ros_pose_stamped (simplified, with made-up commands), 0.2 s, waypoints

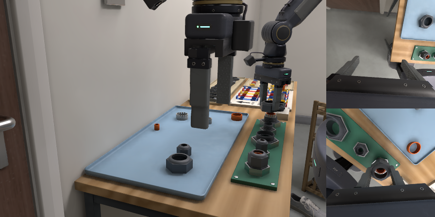R 312 -180 903, 0 0 -100, 74 -67 0, 46. L 341 412 1050, 0 0 -100, 0 -100 0, 110. Base. Camera 240 806 1164, 39 -88 -28, -91 -41 -1
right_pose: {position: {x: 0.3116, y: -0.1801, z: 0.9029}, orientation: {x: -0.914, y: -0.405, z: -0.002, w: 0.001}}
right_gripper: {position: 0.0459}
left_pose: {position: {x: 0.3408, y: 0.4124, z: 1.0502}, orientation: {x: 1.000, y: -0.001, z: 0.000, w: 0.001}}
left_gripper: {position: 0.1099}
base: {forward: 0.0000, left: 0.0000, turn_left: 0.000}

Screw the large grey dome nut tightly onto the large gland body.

right_pose: {position: {x: 0.3041, y: -0.1878, z: 0.8949}, orientation: {x: -0.915, y: -0.403, z: -0.001, w: 0.000}}
right_gripper: {position: 0.0360}
left_pose: {position: {x: 0.3407, y: 0.4130, z: 1.0510}, orientation: {x: 1.000, y: 0.000, z: -0.001, w: 0.001}}
base: {forward: 0.0001, left: -0.0002, turn_left: 0.000}
